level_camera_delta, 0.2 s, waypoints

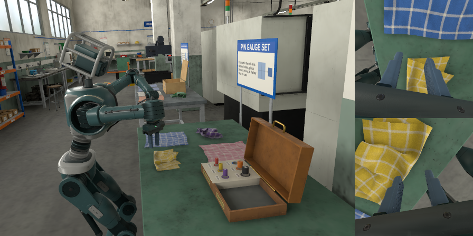R -147 515 1397, 0 100 1, -61 1 -79, 36. L -162 503 1650, 0 100 2, 100 0 -9, 36. Base. Camera 634, -1 26 97, 100 5 0

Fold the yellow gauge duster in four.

R503512489500518500500 L500514485499495499500 B500500500
